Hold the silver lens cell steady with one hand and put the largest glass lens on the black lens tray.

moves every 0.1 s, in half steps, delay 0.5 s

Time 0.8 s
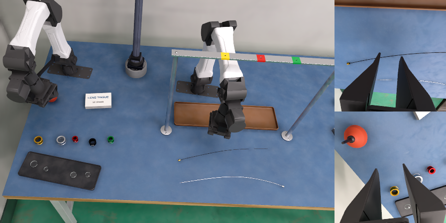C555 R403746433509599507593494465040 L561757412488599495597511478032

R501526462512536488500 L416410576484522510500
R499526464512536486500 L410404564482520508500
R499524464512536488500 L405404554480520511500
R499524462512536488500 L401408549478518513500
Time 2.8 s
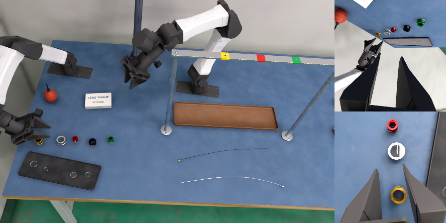C555 R403766403553584506514499401040 L476736435437570468555512417032

R498502496 L380560435488522510500
L384562437488522510500
L394558441488522508500
L409550444490520508500
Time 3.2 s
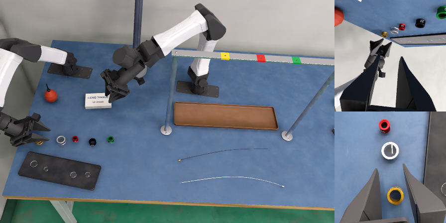C555 R403767401556583505508500400040 L457745424431566471545508411032

L427538454492516506500
L447528463494512506500
L465518477496508504500
L482510486
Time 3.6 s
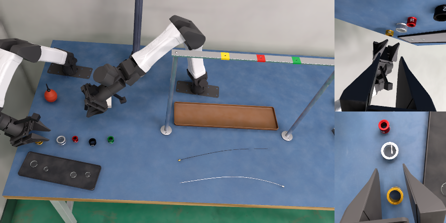C555 R403767400556583505508500400040 L437755413423559476533504406032

hold
hold
R500504498 L496500494
R510512500500504500500 L494508488500506500500
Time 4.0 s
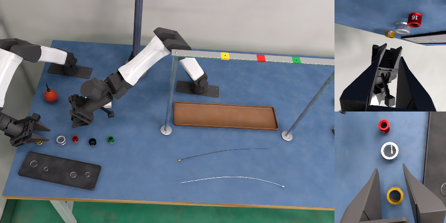C555 R403767400556583505508500400040 L426761407420556480525501403032

R518520504500506500500 L490516482502512500500
R528528505502508500500 L483526472504520498500
R532528505500508500500 L479534469504524498500
R530524501498506500500 L477534469504524498500
R520516501498506500500 L479530473502522498500
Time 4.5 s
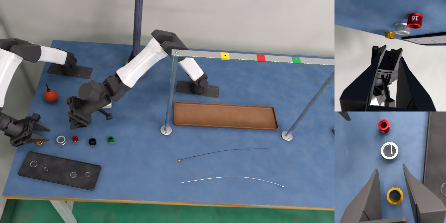C555 R403767400556583505509500400040 L424762405419556481523500403032

R512508500 L483522478502518498500
L488516484502512498500
L494512490
L498508494502504500500
